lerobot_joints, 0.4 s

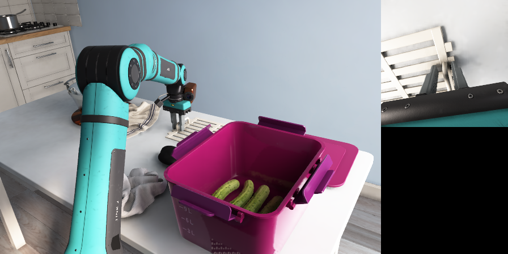R joints 20 26 86 0 68 25, 845 -283 19, 0 0 -100, 71 71 0, 28. Camera -358 -194 606, 89 -10 -44, -14 -99 -6
{"j1.pos": 19.9, "j2.pos": 26.4, "j3.pos": 85.7, "j4.pos": 0.2, "j5.pos": 67.7, "j6.pos": 24.9, "grip.pos": 25}

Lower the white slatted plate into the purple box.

{"j1.pos": 19.9, "j2.pos": 26.2, "j3.pos": 85.5, "j4.pos": 0.3, "j5.pos": 67.8, "j6.pos": 24.8, "grip.pos": 0}
